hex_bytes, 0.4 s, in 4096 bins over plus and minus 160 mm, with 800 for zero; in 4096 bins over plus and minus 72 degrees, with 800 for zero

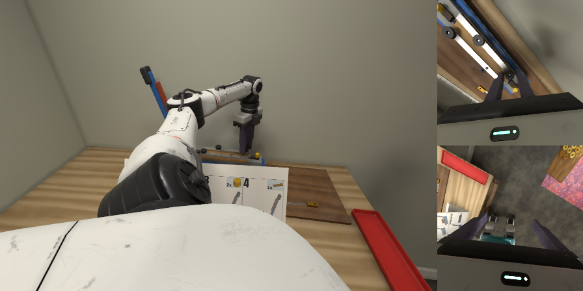R 372 106 -94, 0 100 0, 18 0 -98, 128. L 113 439 683, 0 100 0, 67 0 74, 35. Base. Head 80 32. Camera 566, 0 53 85, 100 0 0

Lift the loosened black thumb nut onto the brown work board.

8008008008008008000007FB7FF8008047FDABDE6B800800800800800
